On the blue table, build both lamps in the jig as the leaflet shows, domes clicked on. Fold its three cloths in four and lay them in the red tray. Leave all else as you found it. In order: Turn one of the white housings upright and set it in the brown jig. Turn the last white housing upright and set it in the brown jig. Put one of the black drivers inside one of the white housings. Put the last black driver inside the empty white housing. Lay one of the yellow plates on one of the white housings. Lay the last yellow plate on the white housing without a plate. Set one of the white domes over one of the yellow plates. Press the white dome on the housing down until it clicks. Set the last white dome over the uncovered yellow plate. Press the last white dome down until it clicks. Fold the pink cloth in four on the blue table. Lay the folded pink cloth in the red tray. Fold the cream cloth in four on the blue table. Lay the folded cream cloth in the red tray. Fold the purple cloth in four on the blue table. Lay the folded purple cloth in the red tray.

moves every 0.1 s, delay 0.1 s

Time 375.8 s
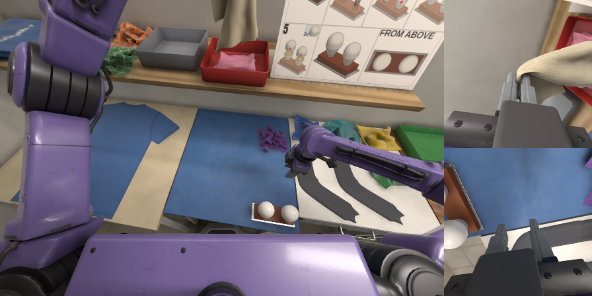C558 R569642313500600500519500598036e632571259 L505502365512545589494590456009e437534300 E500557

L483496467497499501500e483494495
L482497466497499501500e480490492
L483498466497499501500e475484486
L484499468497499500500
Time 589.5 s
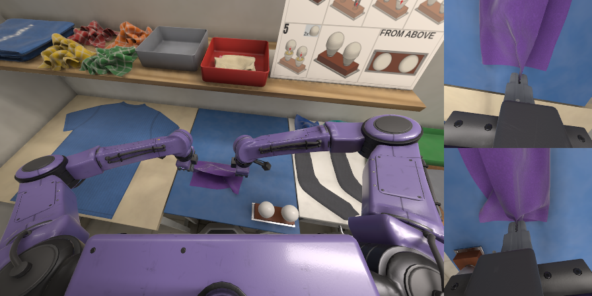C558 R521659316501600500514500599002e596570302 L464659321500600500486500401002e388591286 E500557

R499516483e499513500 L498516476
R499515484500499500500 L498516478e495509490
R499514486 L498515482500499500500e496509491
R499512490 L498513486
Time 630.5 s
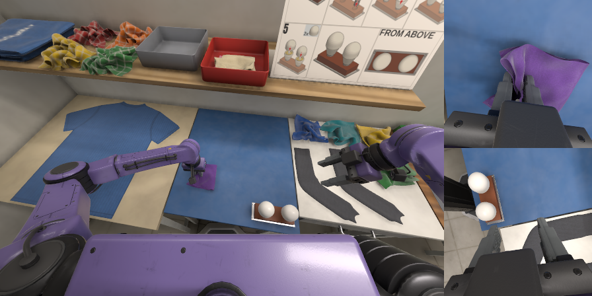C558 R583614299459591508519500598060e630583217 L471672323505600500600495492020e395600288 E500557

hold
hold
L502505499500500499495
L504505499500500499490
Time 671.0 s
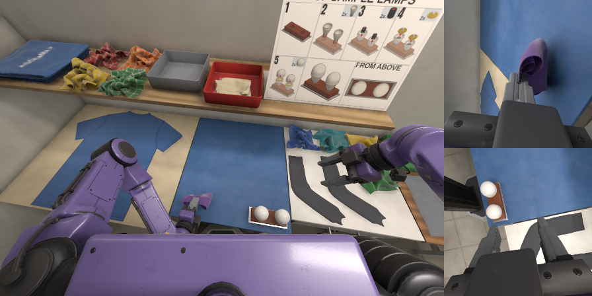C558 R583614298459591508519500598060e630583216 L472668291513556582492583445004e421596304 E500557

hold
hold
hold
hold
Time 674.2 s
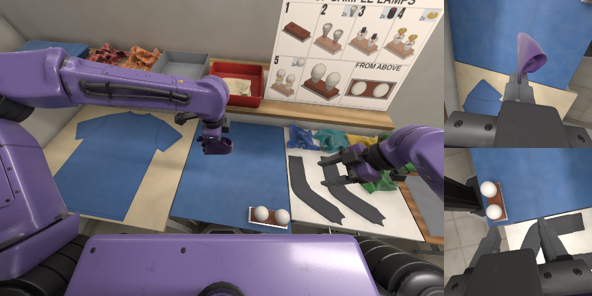C558 R583614298459591508519500598060e630583216 L495602327503598520486520403004e415529292 E500557

L499453500507500499500e494483482
L499453500508500499500e494484482
L500453500509500499500e495485482
L500453500509500499500e496484482
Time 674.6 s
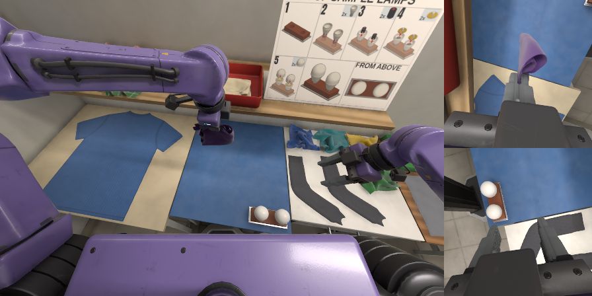C558 R583614298459591508519500598060e630583216 L495585327505596529486529406004e413522285 E500557

L500453500509500499500e497486482
L500453501508499499500e498486483
L501453503509500499500e500488484
L503454506510500498500e501488486
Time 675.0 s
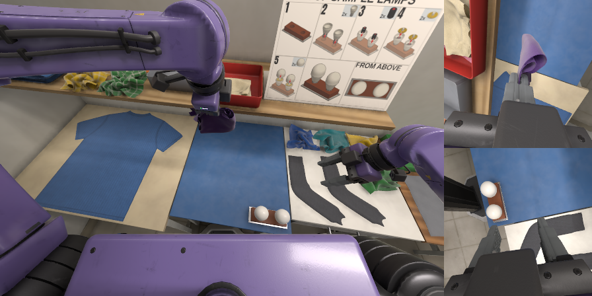C558 R583614298459591508519500598060e630583216 L495570327506592538487538409004e412519281 E500557

L506455511512500498500e504490488
L509456516514500498500e507490491
L511458521515500498500e510492494
L513460524515500498500e512493497
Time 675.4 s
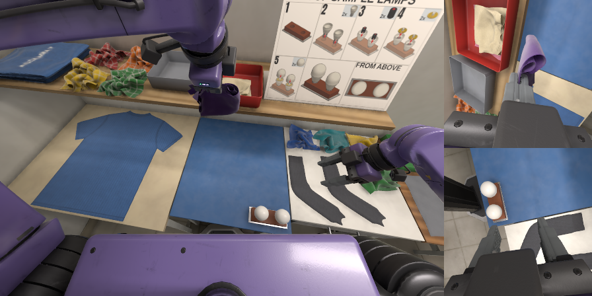C558 R583614298459591508519500598060e631583216 L498553332508584553488554417004e414514276 E500557

L514467529515500498500e513496502
L514474534514500498500e514499506
L514484539513500498500e515503511
L513491543512500498500e515505515
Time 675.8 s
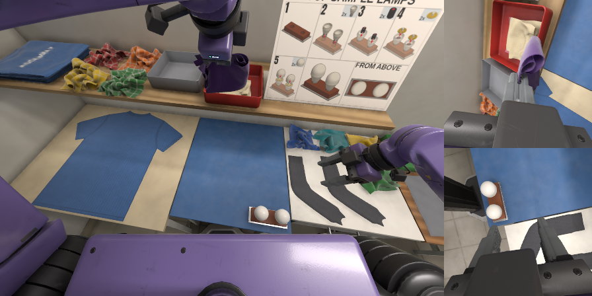C558 R583614298459591508519500598060e630583216 L503542344510574566489567427004e420513277 E500557

L513496546511500498500e516508517
L512499547510500498500e516509518
L512501547509500498500e517511519
L511503546508500499500e517512519
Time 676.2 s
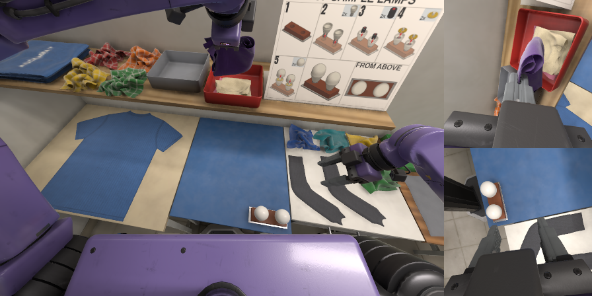C558 R583614298459591508519500598060e630583216 L507541360511566575491575435004e425516283 E500557

L510504543507500499500
L508504538505500499500
L506503530504500499500
L504502521503500499500
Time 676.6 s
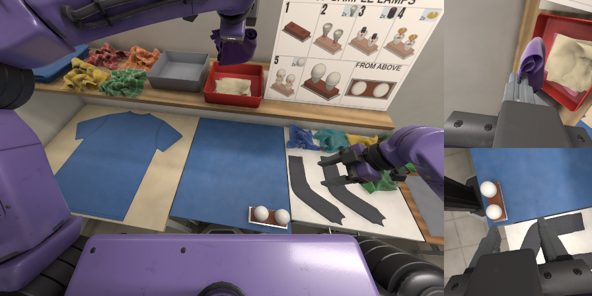C558 R583614298459591508519500598060e630583216 L510542373511561579491579440004e432520289 E500557

L502502512
hold
hold
L499500499501500500500
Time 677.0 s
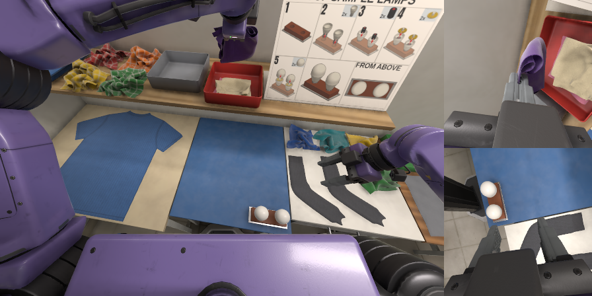C558 R583614298459591508519500598060e630583216 L511543377512559580492580441004e433521290 E500557

hold
hold
L500500500
hold
L501501503
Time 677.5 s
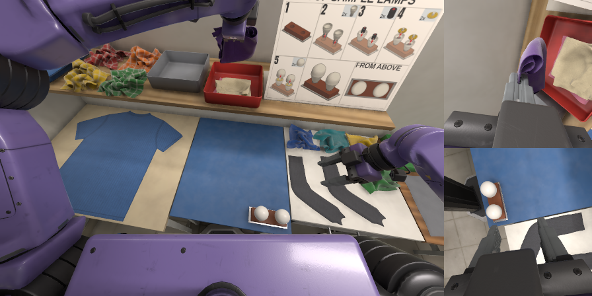C558 R583614298459591508519500598060e630583216 L511543376512559580492581442004e433520290 E500557

L501502505
L502504509501500500500
L502506512502500500500
L503508516502501499500e504509509
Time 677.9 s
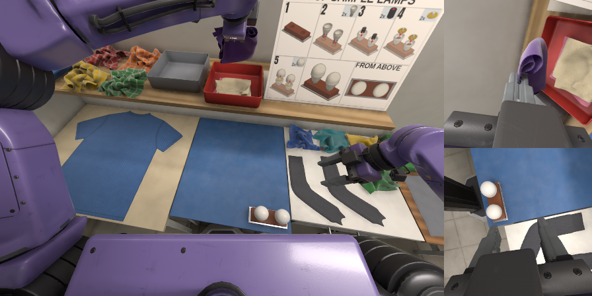C558 R583614298459591508519500598060e630583216 L511544379512558581492581443004e434522291 E500557

L503509518503501499500e505511510
L503509520e506511510
L503510519503500500500e508510508
L503510519503500500500
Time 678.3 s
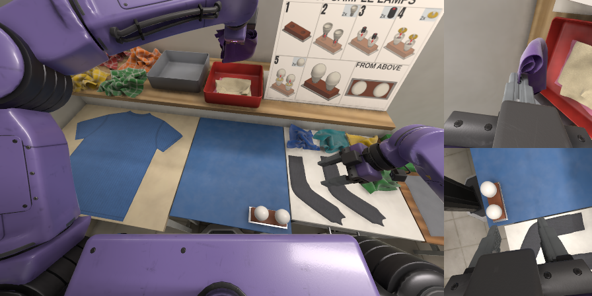C558 R583614298459591508519500598060e631583216 L513547386513556582492583445004e436525294 E500557

L503511518503500500500
L503512516
L502514514502500499500
L502517510502500499500
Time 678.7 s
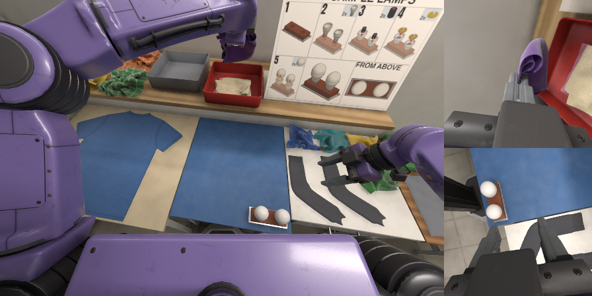C558 R583614298459591508519500598060e630583216 L513551391513554583492584447004e438527296 E500557

L501519508
L500520506
L500520504501500500500e499507505
L499520500e497506505
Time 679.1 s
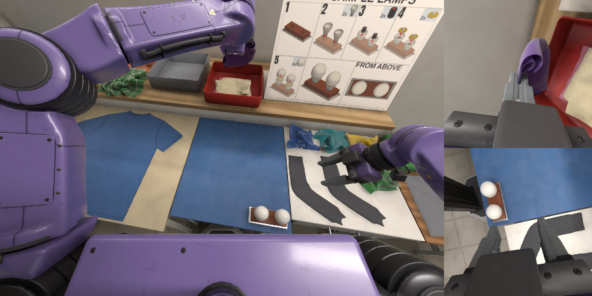C558 R583614298459591508519500598060e630583216 L514557394513552584493585448004e439530298 E500557

L499520496500500500500
L499518491499500500500
L499518487498500500500
L498515484498500500500
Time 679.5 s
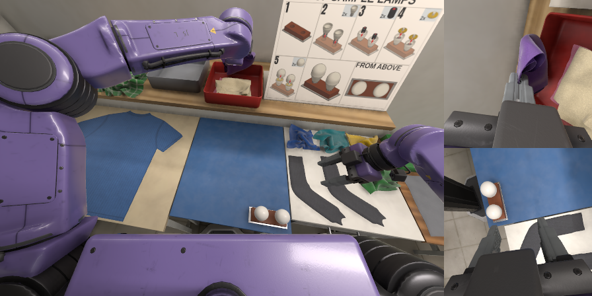C558 R583614298459591508519500598060e631583216 L514565392513553584492585448004e438531299 E500557

L497513483498500501500
L497510483498500501500
L498509484498500500500
L498507488498500500500
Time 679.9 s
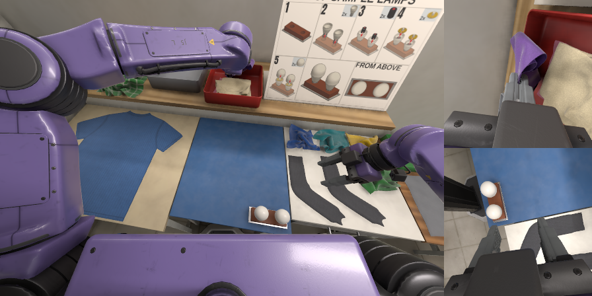C558 R583614298459591508519500598060e630583216 L513569386513555583492584446004e435529297 E500557

L498505491
Le497501501
hold
hold
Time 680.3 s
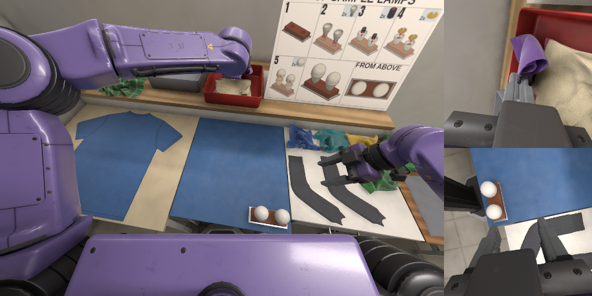C558 R583614298459591508519500598060e630583216 L512571384512556582492583445004e434529297 E500557

hold
hold
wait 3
L500501498499500500500
L499502495
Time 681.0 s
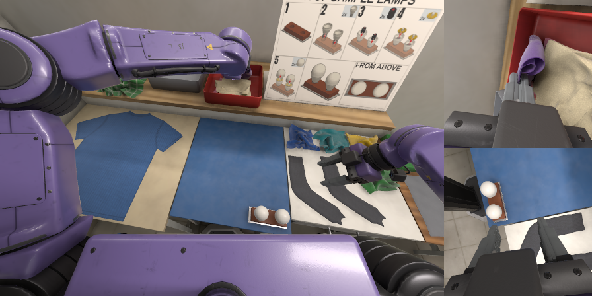C558 R583614298459591508519500598060e630583216 L513571384512556582492583445004e434529297 E500557

L499503492498500500500
L498504490
L497506487497500501500
L497508485497500501500
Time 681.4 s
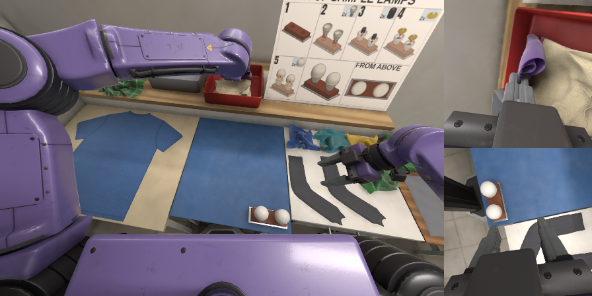C558 R583614298459591508519500598060e630583216 L512572382513557581492582443004e433528296 E500557

L497508485496500501500
L498509485496500501500
L498510485495500501500e495500499
L498510485495500501500e496501500
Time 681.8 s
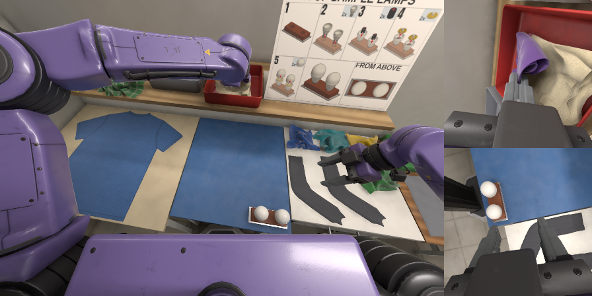C558 R583614298459591508519500598060e630583216 L511575376512561578491579440004e431527295 E500557

L498510485495500501500
L498509487495500500500
L499509488495500500500
L499507490495500500500
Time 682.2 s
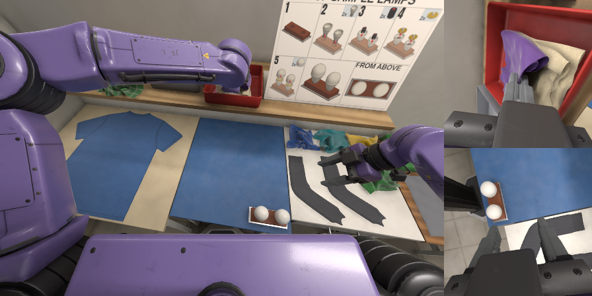C558 R583614298459591508519500598060e630583216 L511579371511566574490575435004e430527295 E500557

L499505492496500501500
L499504495497500501500
hold
hold
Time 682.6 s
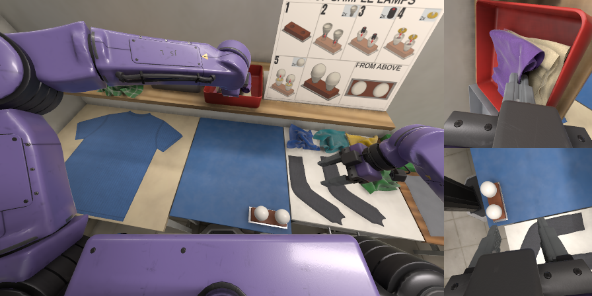C558 R583614298459591508519500598060e630583216 L511580368511569571490572432004e429527295 E500557

hold
hold
L500503499
L500506499
L500506499
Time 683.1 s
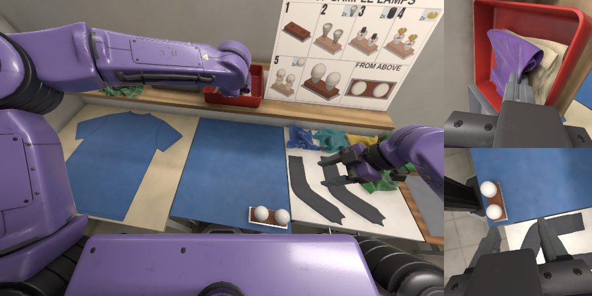C558 R583614298459591508519500598060e630583216 L511581368511569571490572431004e430527295 E500557

L500503500
hold
hold
L500498502500500500512
L500496504500500500524
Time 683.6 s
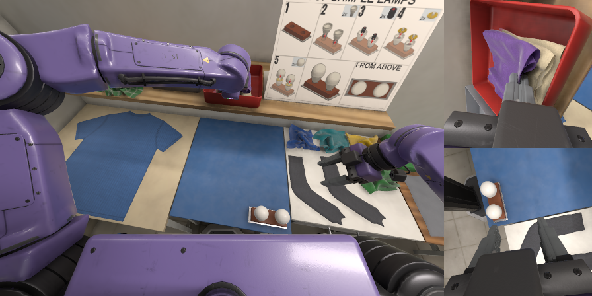C558 R583614298459591508519500598060e630583216 L511582368511569571490572431004e430527295 E500557

L501494506
L501494505
L500494503
L499495499
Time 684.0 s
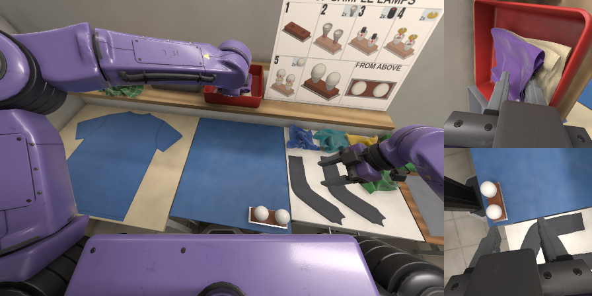C558 R583614298459591508519500598060e630583216 L511581370511569571490572431028e430527295 E500557

L499494495
L499493493
L498491491e496497497
L498490490
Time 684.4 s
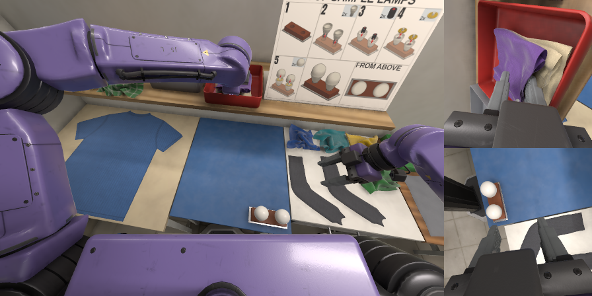C558 R583614298459591508519500598060e630583216 L511579369511569571490572431028e430526294 E500557

L498490489
L498489488
L498486487
L498483486
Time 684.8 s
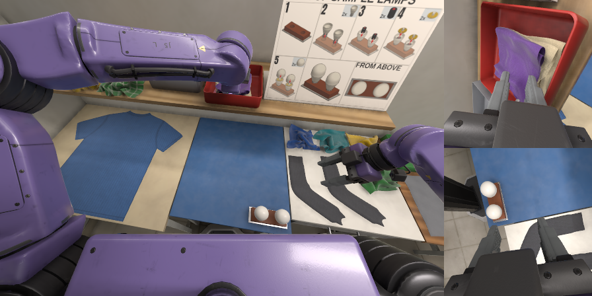C558 R583614298459591508519500598060e630583216 L510575365511569571490572431028e428524292 E500557

L497480483
L497478482
L498483486
L499491492
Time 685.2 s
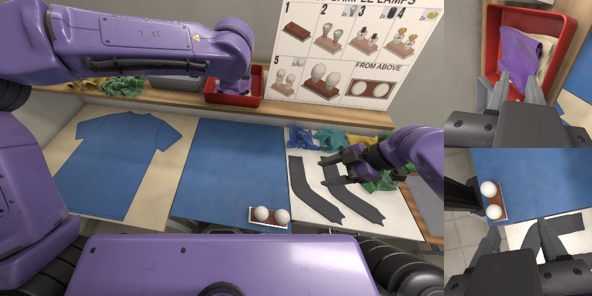C558 R583614298459591508519500598060e630583216 L509568359511569571490572432028e426520287 E500557

Le499501501
hold
hold
hold
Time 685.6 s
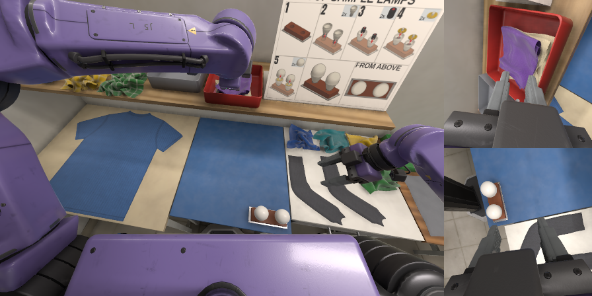C558 R583614298459591508519500598060e630583216 L509566357511569571490572431028e425520288 E500557

L493498500498500500517
L485496499496500500500
L475494500494500501500
L467494500492500501515
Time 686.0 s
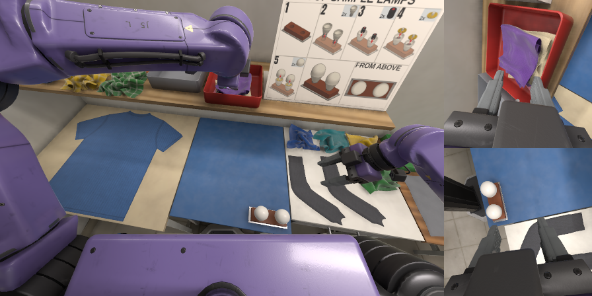C558 R583614298459591508519500598060e630583216 L507566357511571570490571430045e423520287 E500557

L462495500491500502500e473507496
L460496499490499501500e472509496
L460498499490500502500
L462500499490500502500
